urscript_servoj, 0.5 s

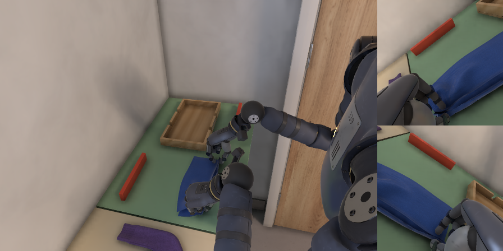R joints -5 18 -10 124 17 -78 12, 434 -180 780, -3 10 -99, 99 16 -1, 2, tips 16 34 123, 16 59 124, 7 44 68, -10 42 60, -21 40 55. L joints 27 23 -68 120 0 -93 78, 407 21 780, 0 -10 -99, -100 -9 1, 0, tips 15 -35 123, 17 -58 125, 7 -43 69, -10 -41 60, -22 -41 54. Torso joints 678. Base. Camera 196 466 1444, 38 -71 -59, -90 -43 -6
servoj([-0.0845, 0.3154, -0.1735, 2.1605, 0.2971, -1.3549, 0.2161]) # right
rq_move(249) # right
set_thumb([0.016, 0.034, 0.123]) # right
set_index([0.016, 0.059, 0.124]) # right
set_middle([0.007, 0.044, 0.068]) # right
set_ring([-0.010, 0.042, 0.060]) # right
set_little([-0.021, 0.040, 0.055]) # right
servoj([0.4736, 0.4023, -1.1847, 2.0860, -0.0016, -1.6276, 1.3536]) # left
rq_move(254) # left
set_thumb([0.015, -0.035, 0.123]) # left
set_index([0.017, -0.058, 0.125]) # left
set_middle([0.007, -0.043, 0.069]) # left
set_ring([-0.010, -0.041, 0.060]) # left
set_little([-0.022, -0.041, 0.054]) # left
set_torso([0.678])
set_base([0.000, 0.000, 0.0000])

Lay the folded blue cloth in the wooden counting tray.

servoj([-0.0624, 0.3119, -0.2192, 2.1996, 0.2050, -1.4113, 0.2295]) # right
rq_move(206) # right
set_thumb([0.015, 0.023, 0.124]) # right
set_index([0.014, 0.070, 0.126]) # right
set_middle([0.007, 0.043, 0.074]) # right
set_ring([-0.010, 0.040, 0.066]) # right
set_little([-0.021, 0.039, 0.059]) # right
servoj([0.4575, 0.4339, -1.1518, 2.1298, 0.0187, -1.5827, 1.3702]) # left
rq_move(207) # left
set_thumb([0.015, -0.024, 0.124]) # left
set_index([0.015, -0.070, 0.125]) # left
set_middle([0.006, -0.043, 0.074]) # left
set_ring([-0.010, -0.040, 0.066]) # left
set_little([-0.022, -0.040, 0.058]) # left
set_base([0.000, 0.000, 0.0004])
